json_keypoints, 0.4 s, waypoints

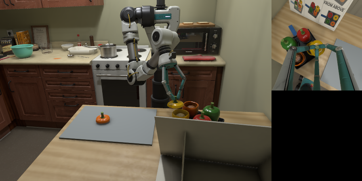R 557 29 153, 52 18 -83, -11 -95 -28, 9, tips 0 -10 199, 11 7 199, -9 6 199. Base. Camera 1356 -89 544, -91 -7 -40, -5 100 -4
{"arm": {"points": [493.7, 6.9, 253.0, 558.2, 42.8, 157.2, 554.9, 14.9, 149.0], "thumb": [0.0, -10.1, 198.6], "index": [10.6, 6.6, 199.3], "middle": [-8.8, 5.5, 198.6]}, "base": [0.0, 0.0, 0.000]}

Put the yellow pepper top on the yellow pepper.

{"arm": {"points": [496.2, 33.7, 251.6, 559.3, 66.8, 154.5, 557.5, 47.7, 148.9], "thumb": [0.0, -0.2, 194.9], "index": [-3.4, -3.2, 193.8], "middle": [2.9, 0.2, 194.4]}, "base": [0.0, -0.2, 0.000]}
